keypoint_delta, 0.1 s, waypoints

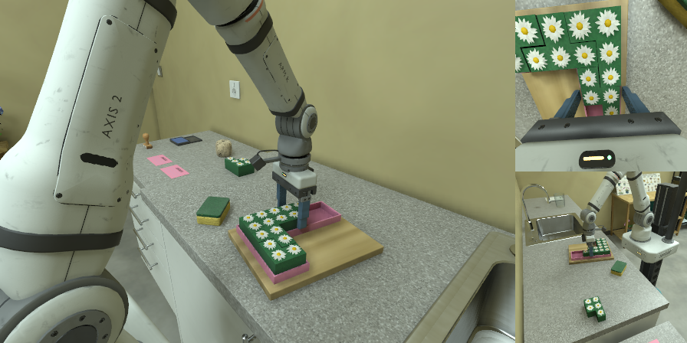R 76 350 551, -1 100 0, -44 0 90, 78. Camera 401, 0 40 92, 100 1 0

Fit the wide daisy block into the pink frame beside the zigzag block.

R499470499503500503501500501
